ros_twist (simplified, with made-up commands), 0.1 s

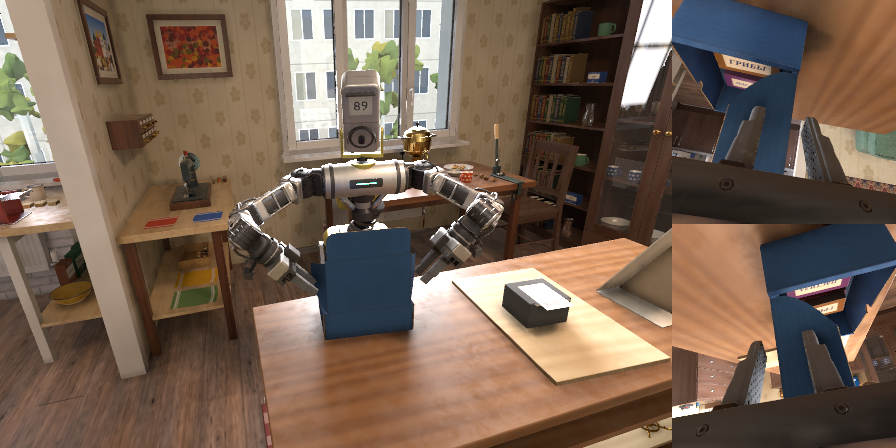R 561 -228 162, -2 69 -73, -100 -2 2, 36. L 557 58 161, 0 -68 -73, 100 1 -2, 36. Base. Camera 1389 -246 636, -93 10 -36, 12 99 -4

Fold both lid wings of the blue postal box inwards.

right_twist: {linear: {x: 0.034, y: 0.092, z: -0.009}, angular: {x: 0.29, y: 0.05, z: 0.04}}
right_gripper: {position: 0.036}
left_twist: {linear: {x: 0.024, y: -0.096, z: -0.001}, angular: {x: -0.22, y: 0.00, z: -0.04}}
left_gripper: {position: 0.036}
cmd_vel: {linear: {x: 0.000, y: 0.000}, angular: {z: 0.00}}
